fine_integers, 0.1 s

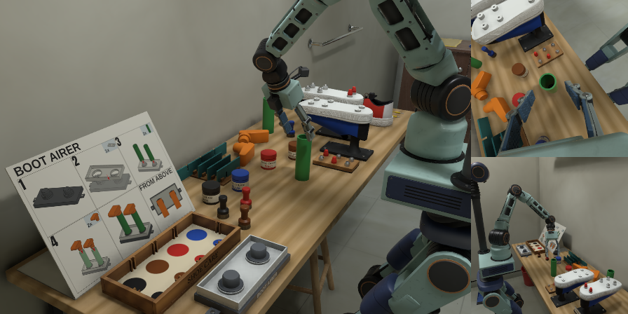R 412 -52 169, -13 -48 -87, -97 26 1, 76. Base. Camera -124 1157 663, 48 -78 -41, -85 -53 0
41188,-5170,16913,16409,-21360,4285,7587,0,0,0

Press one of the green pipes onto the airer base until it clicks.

40763,-6967,13862,16415,-21367,4294,7587,-3,0,0
